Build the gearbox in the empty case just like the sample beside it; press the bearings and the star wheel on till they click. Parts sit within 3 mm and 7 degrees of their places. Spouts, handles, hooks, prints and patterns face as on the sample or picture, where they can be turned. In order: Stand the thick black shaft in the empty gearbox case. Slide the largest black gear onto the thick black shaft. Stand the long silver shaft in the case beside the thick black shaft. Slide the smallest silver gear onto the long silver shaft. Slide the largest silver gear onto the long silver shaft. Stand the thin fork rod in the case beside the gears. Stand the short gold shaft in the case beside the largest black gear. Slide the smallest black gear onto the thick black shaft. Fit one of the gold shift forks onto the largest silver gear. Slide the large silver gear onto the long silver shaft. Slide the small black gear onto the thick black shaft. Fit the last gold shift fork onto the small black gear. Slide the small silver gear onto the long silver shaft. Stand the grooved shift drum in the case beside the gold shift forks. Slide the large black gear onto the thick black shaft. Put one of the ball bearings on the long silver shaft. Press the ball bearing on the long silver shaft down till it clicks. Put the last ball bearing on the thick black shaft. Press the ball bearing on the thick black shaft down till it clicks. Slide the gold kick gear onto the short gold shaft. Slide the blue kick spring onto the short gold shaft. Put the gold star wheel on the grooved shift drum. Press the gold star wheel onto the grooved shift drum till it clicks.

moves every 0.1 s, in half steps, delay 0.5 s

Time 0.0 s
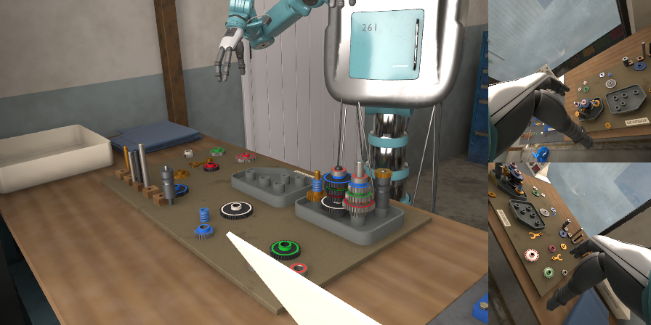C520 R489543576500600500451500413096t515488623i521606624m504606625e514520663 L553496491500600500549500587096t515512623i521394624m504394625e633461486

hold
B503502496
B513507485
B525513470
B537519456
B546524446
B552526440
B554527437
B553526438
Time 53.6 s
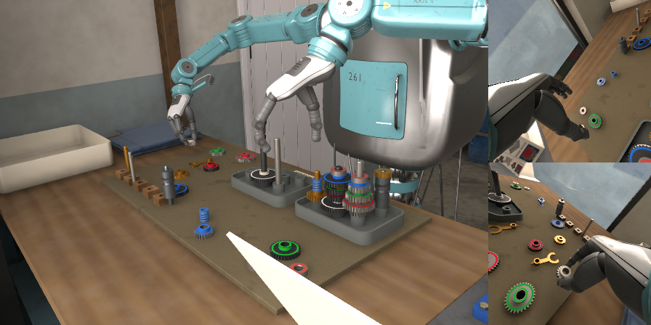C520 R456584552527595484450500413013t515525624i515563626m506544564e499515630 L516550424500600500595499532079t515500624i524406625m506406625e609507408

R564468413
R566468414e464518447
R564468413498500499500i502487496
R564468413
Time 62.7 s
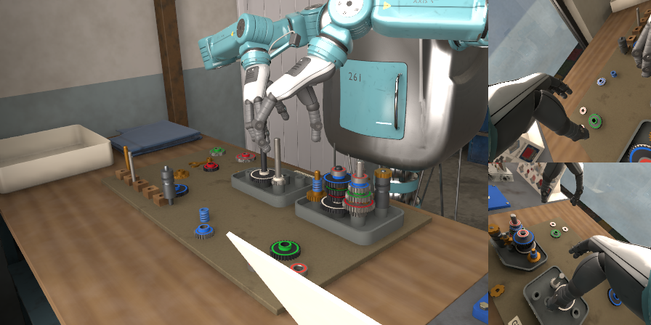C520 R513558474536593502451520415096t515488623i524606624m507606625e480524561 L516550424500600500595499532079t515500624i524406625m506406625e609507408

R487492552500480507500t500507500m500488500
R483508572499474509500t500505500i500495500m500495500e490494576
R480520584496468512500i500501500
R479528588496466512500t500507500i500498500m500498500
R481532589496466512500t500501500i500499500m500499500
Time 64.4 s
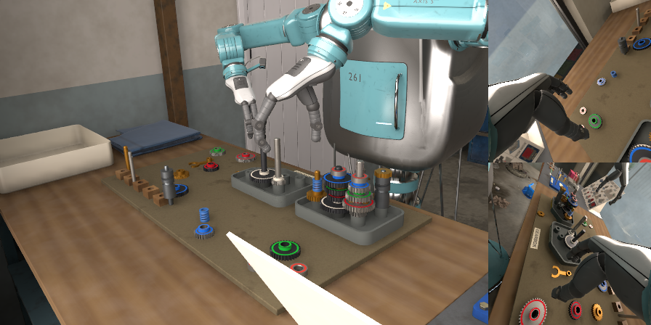C520 R500573528506600505515504401071t515504624i524590626m507590625e490520618 L516550424500600501595499532079t515501624i524406625m506406625e609507408

R500530507
R500514500
R501506498500498500500
hold
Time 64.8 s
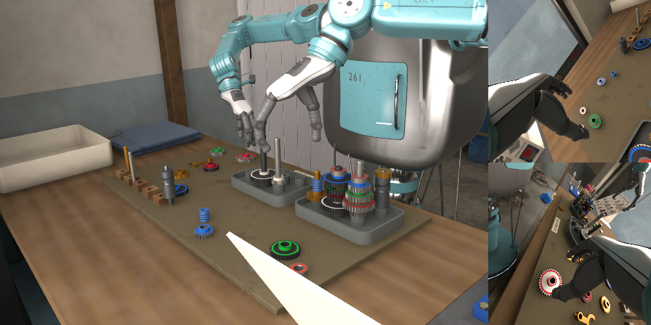C520 R496585542501600501533500405071t515504624i524590626m507590625e499515630 L516550424500600501595499532079t515500624i524406625m506406625e609507408

R500500500
hold
hold
R500516500t500505500i500496500m500495500
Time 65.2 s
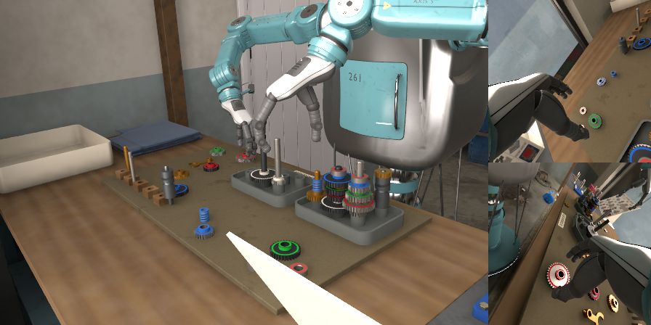C520 R496591543500600500534500406071t515504624i524590626m507590625e499516630 L516550424500600500595499532079t515501624i524406625m506406625e609507408

R500530500502500501500
R500532500t500505500i500496500m500495500
R500522500t500505500i500496500m500495500
R500512500t500505500i500496500m500495500
Ri500495500m500495500
Rt500499500i500495500m500495500
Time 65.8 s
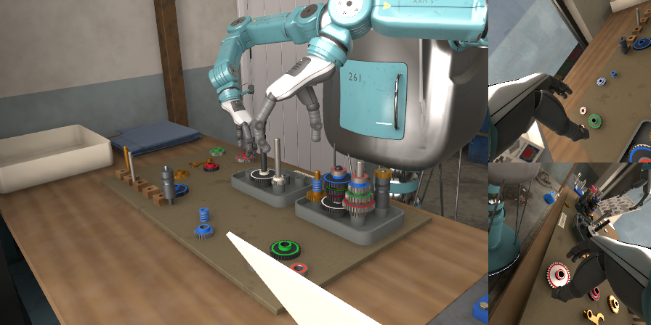C520 R496592543500600500535500406069t515505624i524589626m507589625e499517629 L516550424500600500595499532079t515500624i524406625m506406625e609507408

R499502502i500495500m500495500
Ri500495500m500495500
Ri500495500m500495500
Ri500495500m500501500
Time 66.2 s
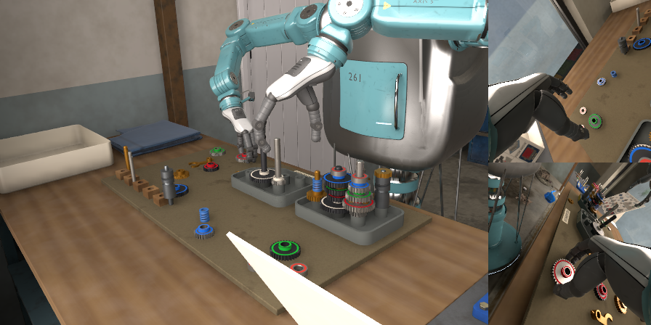C520 R496597543500600501535501406057t515511624i524584626m507583625e498519628 L516550424500600500595499532079t515500624i524406625m506406625e609507408

Ri500495500m500501500
Ri500494500
hold
hold
R498500503t500504500i499497499m500498500
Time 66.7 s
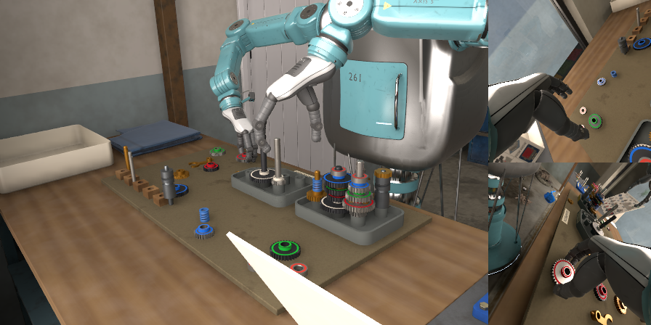C520 R496597543500600500535500406053t515510624i524579626m507578625e498519628 L516550424500600501595499532079t515500624i524406625m506406625e609507408

Rt500509500i499495499m500496500
R499500502t501514499i499493499m500494499
Rt501514499i499492499
Rt501514498i499491498m500493498
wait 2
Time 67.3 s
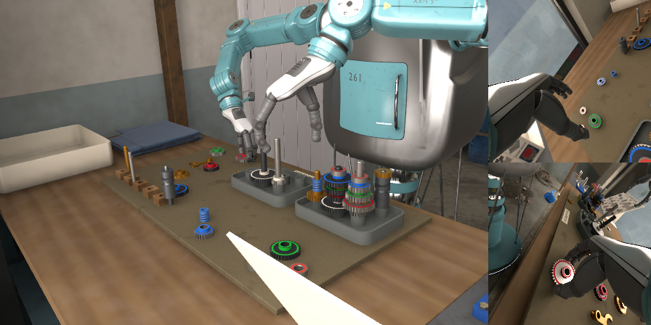C520 R496597543500600500535500406052t515511624i524577626m507578625e498519628 L516550424500600501595499532079t515500624i524406625m506406625e609507408

R500486500i499491499
R501470498
R503448485499502502500
R509434470500504500500
R514430446500508500500
R521436426500512500500
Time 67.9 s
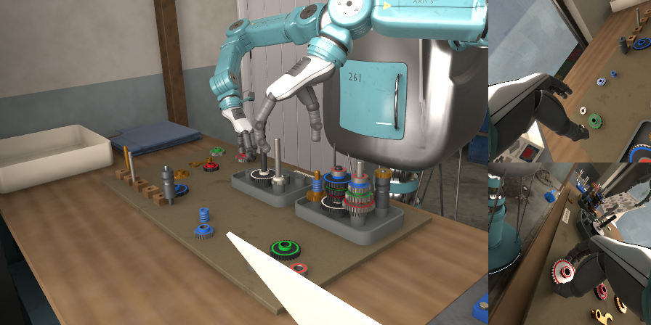C520 R495597543500600501535501406049t515512624i524576625m507576625e498519628 L516550424500600500595499532079t515501624i524406625m506406625e609507408

R524444414500514500500e456522441
R526452408500514500500e450522425
R526454405500514500500
R526456405498514499500
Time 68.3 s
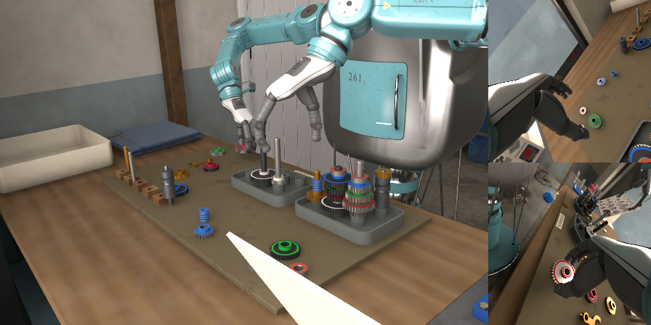C520 R496587540499600501534501406049t515512624i524576625m507576625e498517628 L516550424500600500595499532079t515500624i524406625m506406625e609507408

R525456407498514499500
R525454407500514500500
R526454408500514500500
R526454408500514500500
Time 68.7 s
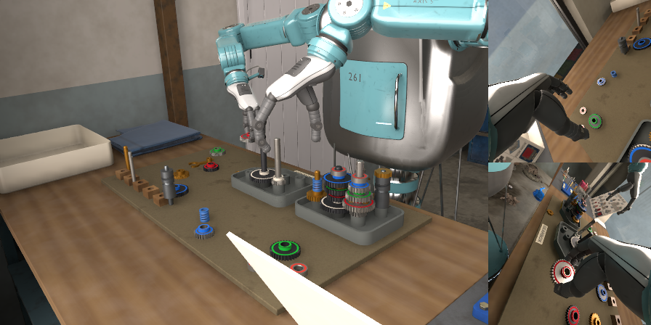C520 R501574521499600501524501403049t515512624i524576625m507576625e487523612 L516550424500600500595499532079t515500624i524406625m506406625e609506408

R526456405498514499500e487486387
R526460405498514499500
R523476416499512502500
R520494431499510502500
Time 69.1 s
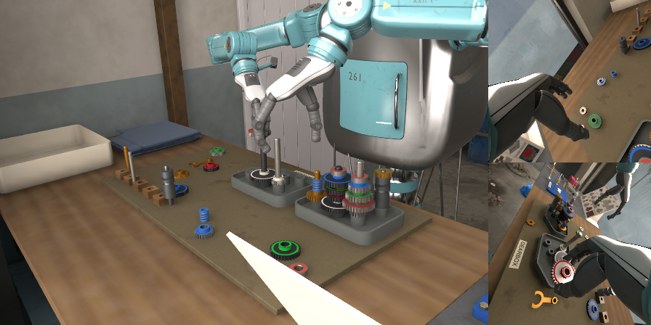C520 R507565502500600501514501401049t515512624i524576625m507576625e480526590 L516550424501600500595499532079t515501624i524406625m506406625e609507408

R511510457
R504518481
R501516496
hold
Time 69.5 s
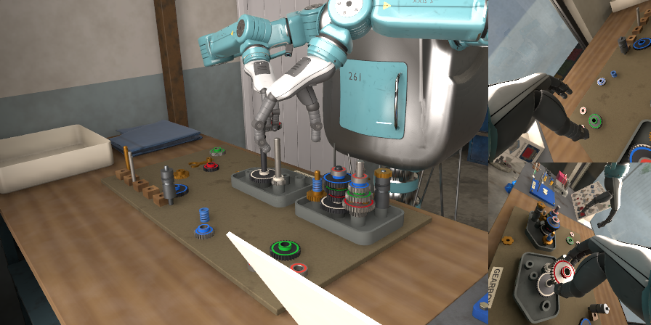C520 R511558485500600501506501400049t515512624i524576625m507576625e478524572 L516550424501600500595499532079t515500624i524406625m506406625e609507408

R500502500
hold
R499500502500502500500
hold
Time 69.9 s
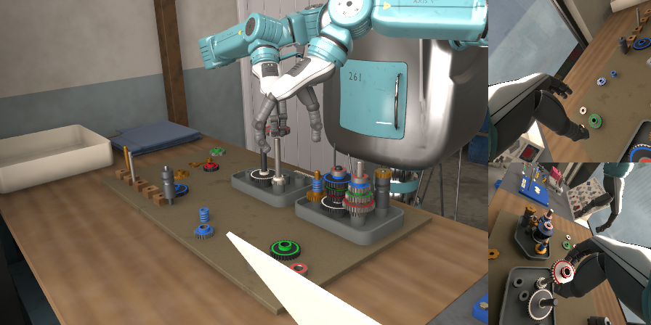C520 R514559474500600501501501400049t515512624i524576625m507576625e480525561 L516550424500600500595499532079t515501624i524406625m506406625e609507408

hold
hold
hold
R502502501
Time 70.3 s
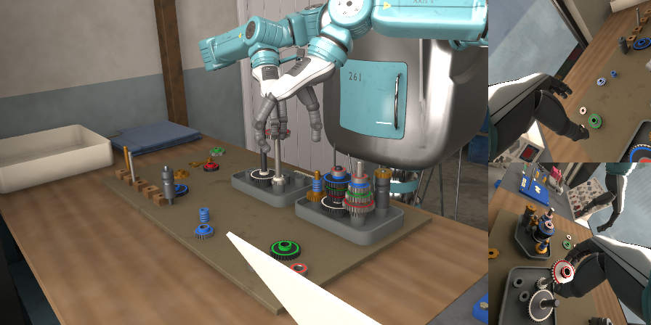C520 R514560474500600501501501400049t515512624i524576625m507576625e480525561 L516550424500600501595499532079t515501624i524406625m506406625e609507408

R502506501
R502508501
R500510500
R500510500
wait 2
